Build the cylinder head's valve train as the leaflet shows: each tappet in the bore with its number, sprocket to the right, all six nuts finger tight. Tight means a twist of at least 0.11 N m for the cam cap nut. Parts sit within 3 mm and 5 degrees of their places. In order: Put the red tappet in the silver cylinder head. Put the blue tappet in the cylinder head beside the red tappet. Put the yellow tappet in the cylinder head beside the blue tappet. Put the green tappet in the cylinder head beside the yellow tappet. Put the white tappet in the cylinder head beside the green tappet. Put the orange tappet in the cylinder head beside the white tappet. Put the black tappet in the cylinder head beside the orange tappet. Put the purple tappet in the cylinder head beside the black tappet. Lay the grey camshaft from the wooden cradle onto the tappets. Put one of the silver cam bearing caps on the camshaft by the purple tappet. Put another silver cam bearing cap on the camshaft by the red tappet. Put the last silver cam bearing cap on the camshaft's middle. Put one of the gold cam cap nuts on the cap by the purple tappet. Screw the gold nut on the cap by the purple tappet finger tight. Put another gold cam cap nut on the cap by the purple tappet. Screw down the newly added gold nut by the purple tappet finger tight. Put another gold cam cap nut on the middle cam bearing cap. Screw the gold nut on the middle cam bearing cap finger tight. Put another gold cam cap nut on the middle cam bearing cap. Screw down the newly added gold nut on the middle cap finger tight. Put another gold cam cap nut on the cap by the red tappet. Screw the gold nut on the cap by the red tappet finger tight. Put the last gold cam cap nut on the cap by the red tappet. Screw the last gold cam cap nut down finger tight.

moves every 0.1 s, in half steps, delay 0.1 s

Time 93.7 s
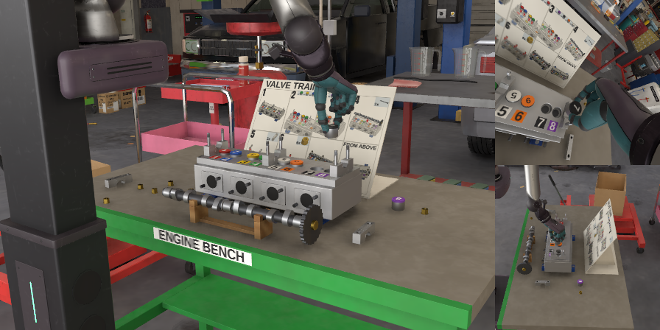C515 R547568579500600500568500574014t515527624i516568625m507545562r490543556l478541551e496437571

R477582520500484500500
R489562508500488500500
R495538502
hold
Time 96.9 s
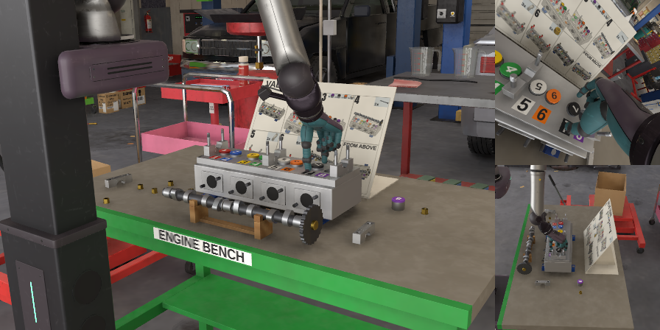C515 R541590584500600500558500581042t515508624i516585625m506544571r490540562l478539556e504456577

R499466497i499500500r500500502l500500502
R504438500499506497500m500500501r500500502
R517416502496512494500r500500502
R545404504492522489500r500500502
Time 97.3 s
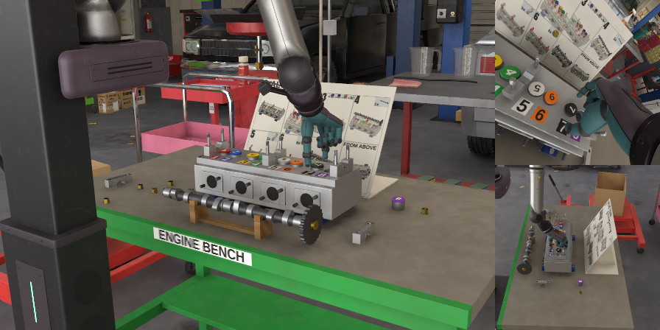C515 R542586584500600500559500581042t515508624i515586625m507543574r490540564l478539559e503452576

R577408507488530488500e449436508
R609430509485536486500e464466518
R630458513483542485500
R638496515481544484500
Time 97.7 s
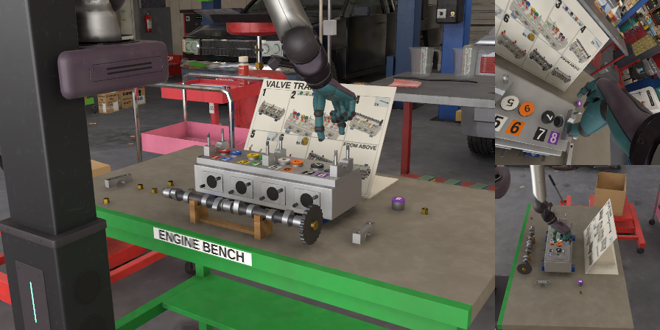C515 R552571585506600494570500571042t515508624i515586625m506543574r490540566l478539560e495441577

R638530515479548483500
R626564511477548484500
R612590513476548486500
R588612512475546488500
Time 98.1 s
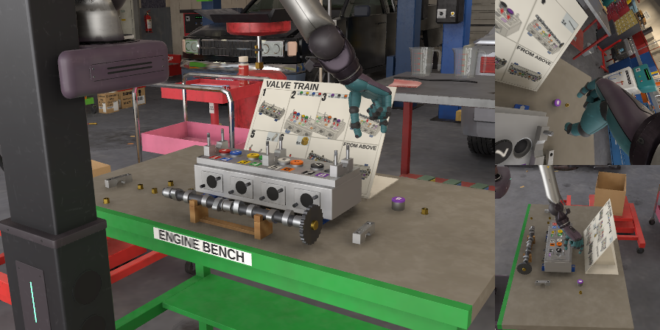C515 R576573586511597480586501551042t515508624i515586625m506543574r490540566l478539560e497450584

R568628511477544488500
R543632508478536489500
R526626506482530491500
R513602502487522494500
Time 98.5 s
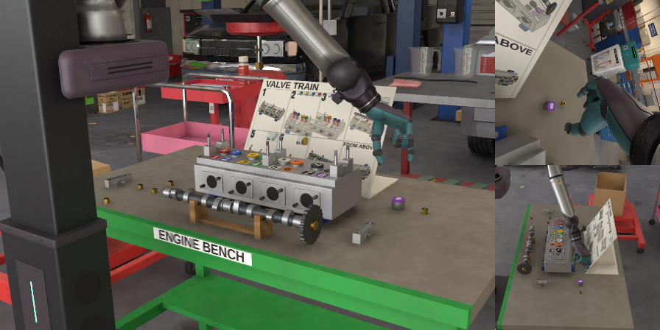C515 R589592587509593465596501527042t515508624i515586625m506543574r490540566l478539560e498478595

R504574502491514496500
R499544497495508497500
R498524499
hold
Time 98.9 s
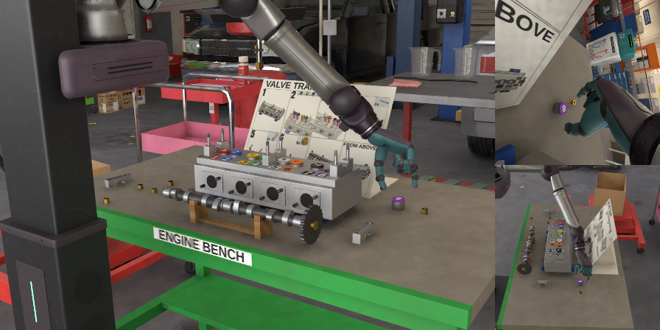C515 R591606588507591458599500517042t515508624i515586625m506543574r490540566l478539560e497496597

hold
hold
hold
hold
R499512497t499505500i500496500
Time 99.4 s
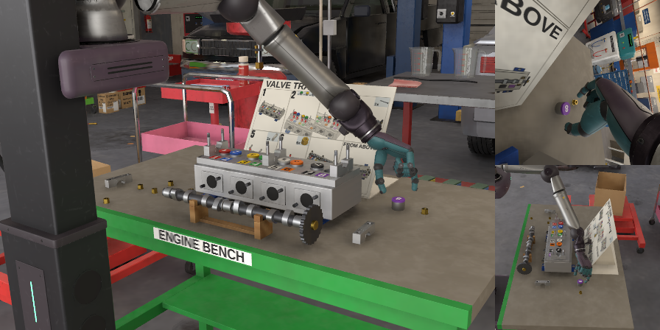C515 R591608588507590458599500517042t515508624i515586625m506543574r490540566l478539560e497497597

R499526497i500495500
R499536497t500505500
R499536497t500504500i500495500
R500526500t500503500i500495500
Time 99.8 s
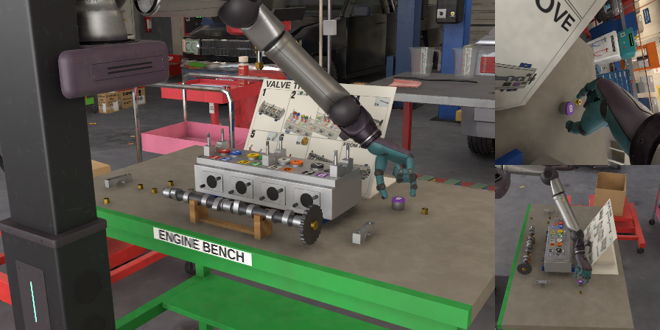C515 R591612588507590458599500517035t515512624i515581625m506543574r490540566l478539560e498501596

R498516499t500503500
Rt500501500
Rt501506499i501494499m500500499r500500499l501501499
Rt500502500i500497500m499500500r500501500l501500500
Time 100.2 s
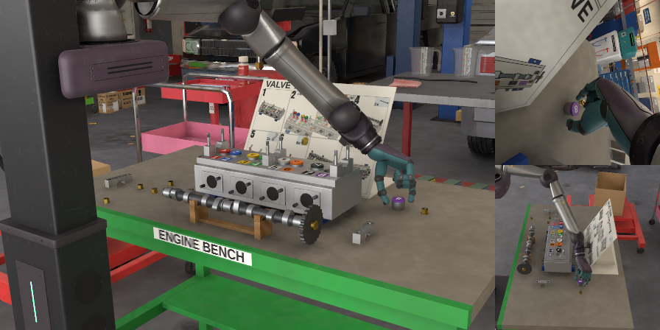C515 R591615588507590458599500517030t515515624i515577625m506543574r490540566l478539560e498504595

Ri500501500r500500501
Rm500500501r500500501
hold
R498500499t500511500i500489500
Rt500504500i500496500m500500499r500500499
Rt501508499i501492499m500500497r500500497l500500498
